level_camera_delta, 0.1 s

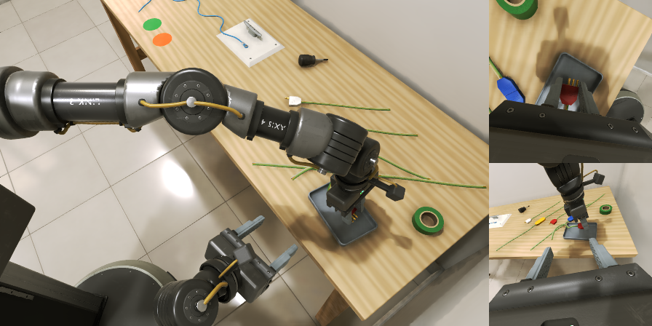R 2 607 205, 62 47 63, 71 0 -70, 70. L 182 737 300, 15 97 -16, -73 0 -68, 31. Camera 782, -7 85 51, 100 9 0

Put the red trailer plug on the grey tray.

R500500500500500500500 L498509495500519500469
